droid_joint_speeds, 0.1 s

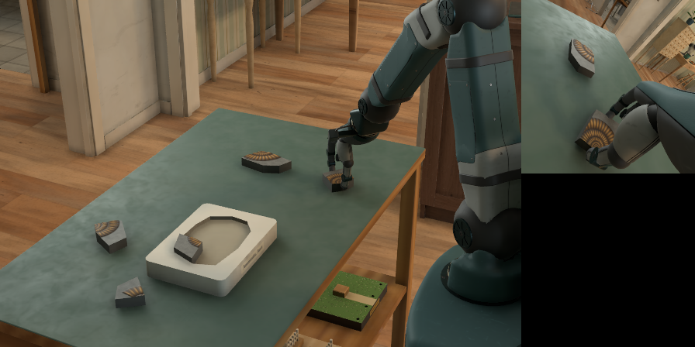R joints 43 11 130 1 8, 419 -302 22, 6 5 -100, 66 -75 0, 34, tips 15 13 124, 15 80 125, 6 45 63. Torso joints 472. Base. Camera -98 1212 882, 37 -80 -47, -91 -41 -2

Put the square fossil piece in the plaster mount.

[0.07, -0.05, 0.17, -0.24, 0.82, 0.80, 0.000, 0.000, 0.000, 0.000, 0.000, 0.000, 0.000, 0.000, 0.000, 0.000, 0.000, 0.000, 0.00]
